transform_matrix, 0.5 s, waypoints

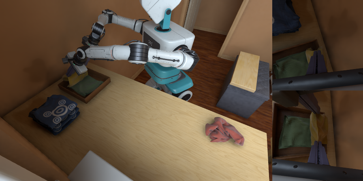R 554 -183 136, 51 -9 -86, 38 -87 32, 3. L 669 -107 132, 50 -46 -73, 28 -71 64, 2. Base. Camera 568 709 690, -29 -64 -71, -91 41 0
right matrix: 0.774 0.381 0.506 0.554 0.488 -0.868 -0.092 -0.183 0.404 0.318 -0.858 0.136; gripper: 0.003
left matrix: 0.821 0.285 0.495 0.669 0.527 -0.712 -0.464 -0.107 0.220 0.642 -0.734 0.132; gripper: 0.002
base: 0.000 0.000 0.000

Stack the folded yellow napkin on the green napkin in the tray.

right matrix: 0.781 0.358 0.512 0.518 0.492 -0.858 -0.150 -0.126 0.385 0.369 -0.846 0.091; gripper: 0.000
left matrix: 0.827 0.353 0.438 0.635 0.526 -0.761 -0.380 -0.052 0.199 0.544 -0.815 0.088; gripper: 0.000
